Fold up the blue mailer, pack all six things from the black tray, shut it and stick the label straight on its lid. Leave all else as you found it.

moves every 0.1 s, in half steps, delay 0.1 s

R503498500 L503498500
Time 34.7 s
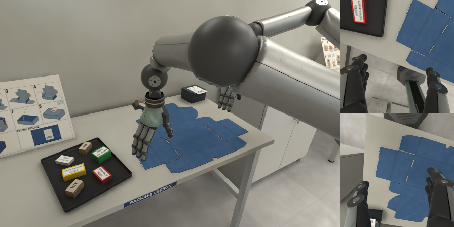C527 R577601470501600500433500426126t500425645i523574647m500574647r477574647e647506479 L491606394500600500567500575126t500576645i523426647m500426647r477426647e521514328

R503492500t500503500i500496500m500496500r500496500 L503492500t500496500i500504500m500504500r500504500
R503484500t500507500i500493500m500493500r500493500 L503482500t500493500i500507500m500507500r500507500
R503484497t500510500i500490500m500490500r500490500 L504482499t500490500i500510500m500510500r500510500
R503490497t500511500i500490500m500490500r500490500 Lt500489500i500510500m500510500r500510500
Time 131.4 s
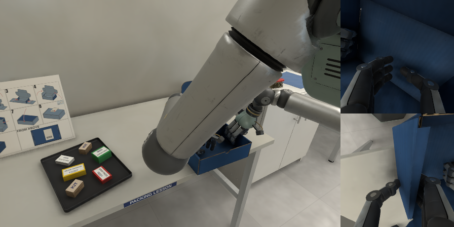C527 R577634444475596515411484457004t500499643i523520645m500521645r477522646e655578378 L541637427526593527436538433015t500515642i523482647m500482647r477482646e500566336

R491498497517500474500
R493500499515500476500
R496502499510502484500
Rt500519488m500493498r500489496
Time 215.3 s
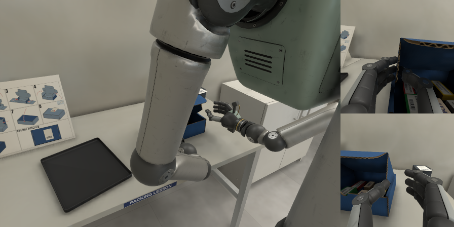C527 R557608468433503575573480566037t500472645i523527646m500527647r477528646e665562406 L489612446449489585586499551000t500508644i523493645m500492646r477489644e494575338

R524424515507460456500
R506412514508460455500
R496410510510458453500
R489416506508458455500t500498500i500502500m500502500r500502500
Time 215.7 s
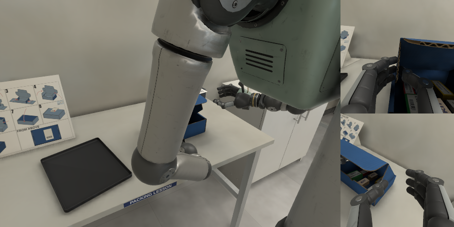C527 R560593470420522556544459580039t500470645i523528647m500528647r477528646e680542422 L489612446449489585586499551000t500509644i523493645m500492646r477489644e494575338

R475432497508464460500t500497500i500503500m500503500
R456446488511470469500
R433466476514474477500
R414480468514476483500
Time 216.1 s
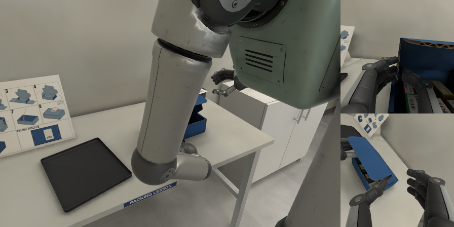C527 R551580468417542536507443582044t500468645i523530647m500530647r477530646e683525436 L489612446449489585586499551000t500509644i523493645m500492646r477489644e494575338

R406490461513478487500
R404492461514480489500e428566527
R402494460514480489500
R404494458513480487500
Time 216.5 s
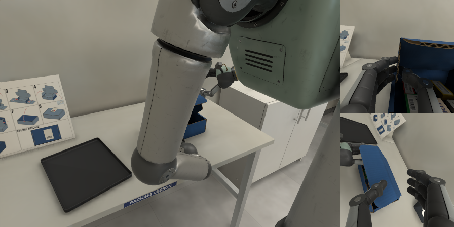C527 R533579461416546529491436576045t500468645i523530647m500530647r477530646e672536440 L489612446449489585586499551000t500509644i523493645m500492646r477489644e494575338

R402494457514480486500
R404494458515480487500
R409500458514480486500
R419506459513480487500e404520526 Lt500495498i500505498m500506497
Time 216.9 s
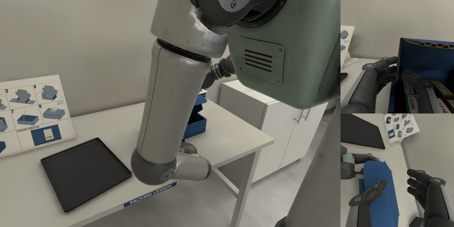C527 R511578452417552521473430566045t500468645i523530647m500530647r477530646e652548446 L489612446449489585586499551000t500509644i523493645m500492646r477489644e494575338

R449518466504486490500 Lt500498499i500502499m500502499
R481532476496496493500 L503502491t500501500i500499500m500499500
R501542479493500496500 L517502460r500499500e514506460
R510544482491500497500 L526502428499502501500i500499500m500499500r500498500e515504419
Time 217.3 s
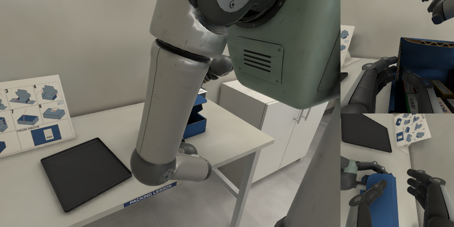C527 R502586445420557515463431563045t500468645i523530647m500530647r477530646e637553447 L490613443449490586586499551001t500510644i523492645m500491646r477489644e495576334

R508528486 L501494417489518509500t500501500i500499500m500499500e456482394
R504512493499500499500 L464486428479534519500r500498500e383450396
Rt500499501 L445484456473542521500t500504499i500495500m500495500r500495500e351426432
L445488485470544521500t500509500i500490501m500490501r500490502
